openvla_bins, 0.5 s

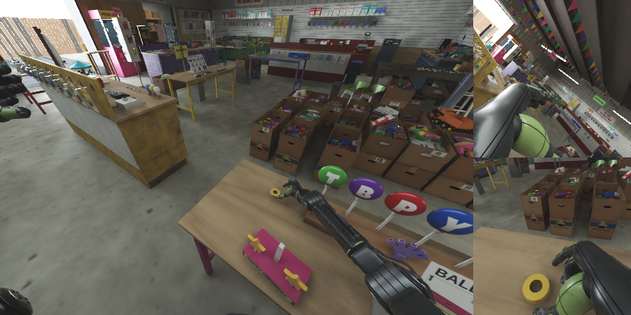R 231 172 825, -53 38 76, 56 -51 65, 49, tips 15 3 124, 16 90 125, 6 43 74, -10 40 66, -22 39 59. L -341 -99 243, 72 -47 51, 68 65 -35, 96, tips 15 12 123, 21 -106 124, 4 -106 125, -13 -107 122, -28 -104 102. Base. Camera 698, 0 -78 -63

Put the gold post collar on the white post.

110 139 153 128 128 128 106 128 134 128 128 123 128 128 128 128 128 128 128 128 128 128 128 128 128 128 128 128 255 128 128 128 128 128 128 128 128 128 128 128 128 128 128 128 128 128 128
